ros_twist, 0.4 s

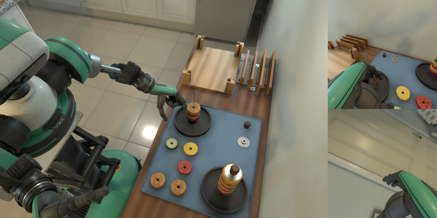R 505 -250 460, 93 32 17, 34 -93 -11, 96, tips 15 -12 123, 21 106 124, 4 106 125, -13 107 122, -28 104 102. L 483 188 158, 39 -41 -82, -72 -69 0, 39, tips 15 -10 124, 15 -83 125, 6 -44 74, -10 -41 64, -22 -40 58. Base. Camera 641 -253 855, -24 53 -82, 94 34 -6

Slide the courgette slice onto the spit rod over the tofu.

right_twist: {linear: {x: 0.000, y: 0.000, z: 0.000}, angular: {x: 0.00, y: 0.00, z: 0.00}}
right_gripper: {position: 0.096}
right_thumb: {thumb_x: 0.000, thumb_y: 0.000, thumb_z: 0.000}
right_index: {index_x: 0.000, index_y: 0.000, index_z: 0.000}
right_middle: {middle_x: 0.000, middle_y: 0.000, middle_z: 0.000}
right_ring: {ring_x: 0.000, ring_y: 0.000, ring_z: 0.000}
right_little: {little_x: 0.000, little_y: 0.000, little_z: 0.000}
left_twist: {linear: {x: -0.001, y: -0.089, z: -0.185}, angular: {x: -0.01, y: -0.01, z: 0.20}}
left_gripper: {position: 0.039}
left_thumb: {thumb_x: 0.000, thumb_y: 0.000, thumb_z: 0.000}
left_index: {index_x: 0.000, index_y: 0.000, index_z: 0.000}
left_middle: {middle_x: 0.000, middle_y: 0.000, middle_z: 0.000}
left_ring: {ring_x: 0.000, ring_y: 0.002, ring_z: 0.003}
left_little: {little_x: -0.001, little_y: 0.003, little_z: 0.002}
cmd_vel: {linear: {x: 0.000, y: 0.000}, angular: {z: 0.000}}
